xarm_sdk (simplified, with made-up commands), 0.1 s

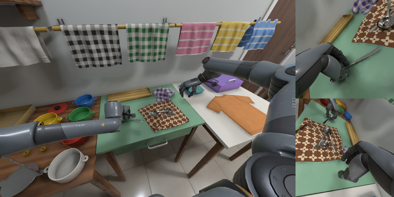R 585 -452 879, 2 6 -100, 48 87 7, 30, tips 16 24 124, 26 70 125, 6 70 124, -13 40 67. L 570 -20 798, 1 0 -100, -94 33 0, 12, tips 17 -32 123, 25 -61 124, 6 -60 124, -13 -40 67. Base. Head -17 40. Camera 131 -25 1318, 73 -23 -64, -30 -95 0
right.set_servo_cartesian([585.2, -452.1, 878.8, 176.2, -0.6, 151.1])
right.set_gripper_position(265)
right.move_thumb(16.4, 23.8, 123.5)
right.move_index(25.6, 70.3, 124.6)
right.move_middle(5.6, 70.1, 124.5)
right.move_ring(-13.1, 40.1, 66.9)
left.set_servo_cartesian([569.8, -20.2, 797.8, -179.8, 0.3, -109.4])
left.set_gripper_position(102)
left.move_thumb(16.7, -32.3, 123.3)
left.move_index(24.8, -60.8, 124.4)
left.move_middle(5.6, -60.0, 124.4)
left.move_ring(-13.1, -40.3, 66.9)
base.move(0.0, 0.0, 0.0)
head.move(-17.3, 40.0)

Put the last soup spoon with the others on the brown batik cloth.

right.set_gripper_position(264)
right.move_thumb(16.5, 24.3, 123.6)
right.move_index(25.6, 70.4, 124.6)
right.move_middle(5.6, 70.2, 124.4)
right.move_ring(-13.3, 40.1, 67.0)
left.set_servo_cartesian([569.9, -20.1, 797.8, -179.7, 0.3, -109.4])
left.set_gripper_position(34)
left.move_thumb(16.7, -35.2, 123.3)
left.move_index(24.7, -56.7, 124.4)
left.move_middle(5.6, -54.9, 124.5)
left.move_ring(-13.2, -40.3, 66.6)
